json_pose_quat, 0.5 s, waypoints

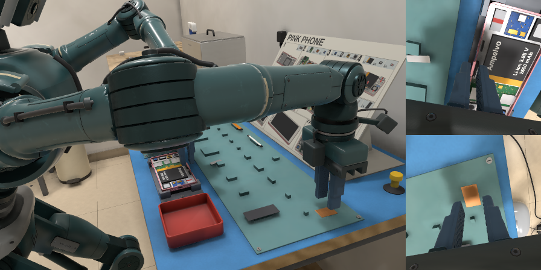R 550 -360 37, 0 0 -100, -5 -100 0, 25. L 360 -105 37, -1 0 -100, -100 1 1, 9. Base. Camera 222 -735 376, 26 88 -40, 95 -31 -9
{"right": {"position": [0.550, -0.360, 0.037], "rotation": [0.002, 1.000, -0.026, 0.001], "gripper": 0.025}, "left": {"position": [0.360, -0.105, 0.037], "rotation": [0.005, 0.705, -0.709, -0.005], "gripper": 0.009}, "base": [0.000, 0.000, 0.000]}

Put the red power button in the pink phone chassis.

{"left": {"position": [0.364, -0.100, 0.044], "rotation": [0.005, 0.723, -0.691, -0.005], "gripper": 0.012}}
